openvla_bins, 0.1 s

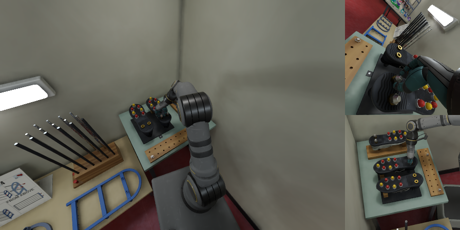R -70 2 734, 1 66 75, -99 13 -10, 14, tips 12 21 104, 13 58 105, 5 37 62. Base. Camera 1490, 0 -66 -75

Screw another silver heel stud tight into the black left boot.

128 128 129 128 101 98 43 128 128 128 128 128 128 128 128 128 128 128 128
